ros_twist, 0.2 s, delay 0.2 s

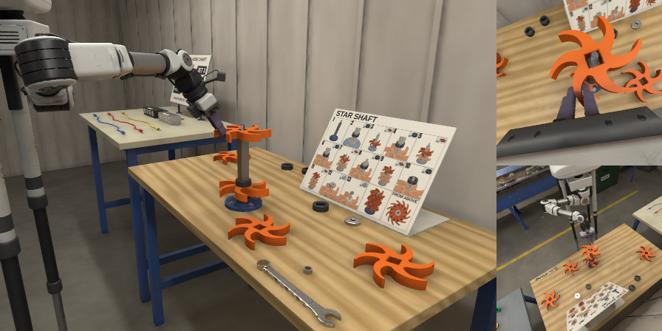R 692 -79 231, 53 9 -84, 18 -98 1, 15. Base. Camera 471 -1142 446, 26 92 -29, 96 -28 0

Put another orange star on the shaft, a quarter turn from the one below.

twist: {linear: {x: 0.000, y: 0.000, z: -0.172}, angular: {x: 0.00, y: 0.00, z: 0.00}}
gripper: {position: 0.000}
cmd_vel: {linear: {x: 0.000, y: 0.000}, angular: {z: 0.00}}
